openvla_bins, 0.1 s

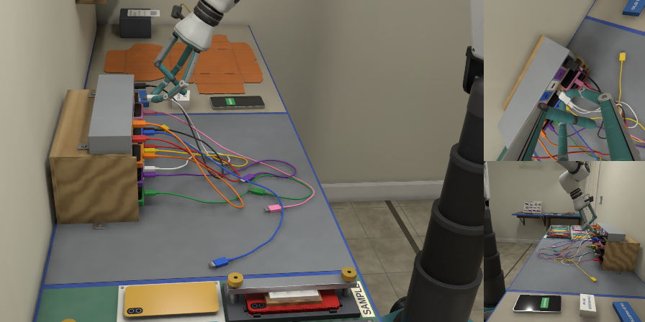R -193 -145 1352, -57 75 33, 80 41 43, 39, tips 0 53 154, 13 2 198, -12 2 198. Base. Camera 1596, 5 -86 -50

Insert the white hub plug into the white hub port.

127 128 128 128 129 128 35 128 128 128 128 128 128 128 128 128 128 128 128
